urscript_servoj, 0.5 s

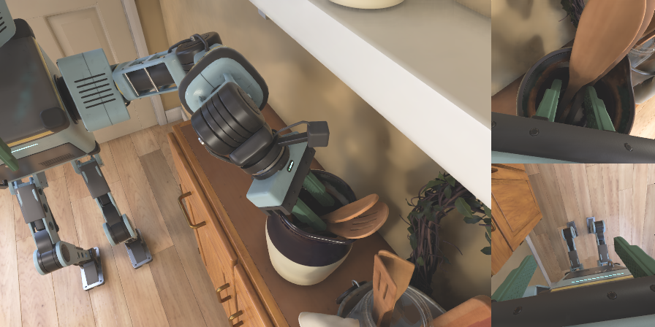R joints 158 3 -69 79 -56 115 -89, 387 33 185, -7 0 -100, 0 -100 0, 110. L joints -19 134 74 67 -110 87 -129, 684 498 157, 49 48 -72, 62 -78 -10, 33. Torso joints 250. Camera 862 281 590, -56 28 -78, 46 89 -1
servoj([2.7533, 0.0441, -1.2044, 1.3721, -0.9764, 2.0091, -1.5597]) # right
rq_move(0) # right
servoj([-0.3234, 2.3335, 1.2878, 1.1753, -1.9249, 1.5161, -2.2431]) # left
rq_move(177) # left
set_torso([0.250])

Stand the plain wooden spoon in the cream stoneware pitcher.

servoj([2.7528, 0.0445, -1.2046, 1.3730, -0.9765, 2.0084, -1.5595]) # right
servoj([-0.2432, 2.3807, 1.3031, 1.1413, -1.8917, 1.6020, -2.2775]) # left
